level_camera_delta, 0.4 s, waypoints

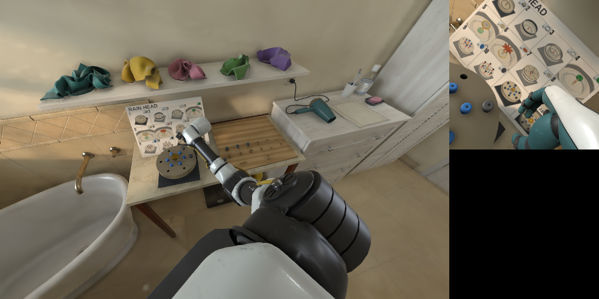R -179 607 610, -4 100 8, -53 -9 84, 34, tips 15 22 124, 24 72 125, 6 71 125, -10 40 66, -22 39 59. Base. Head -47 48. Camera 1558, 0 74 67, 100 0 0

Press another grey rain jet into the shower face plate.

R652523527496500498501t500500500i500500500r500500500l500500499 B500500500
